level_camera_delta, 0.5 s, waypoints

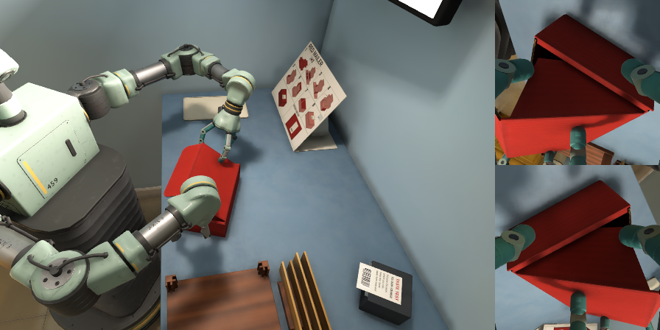R -105 748 482, -14 91 40, -43 -42 80, 88, tips 0 -51 147, 44 25 146, -46 28 146. L -65 746 743, -31 89 -33, 62 46 64, 90, tips 0 52 147, 45 -26 146, -47 -26 147. Base. Camera 870, 4 74 67, 100 -5 0

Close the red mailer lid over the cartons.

R491495502502502521513t500493500i507504500m495501500 L490495499504499519518t500511500i509495500m492494500 B500500500
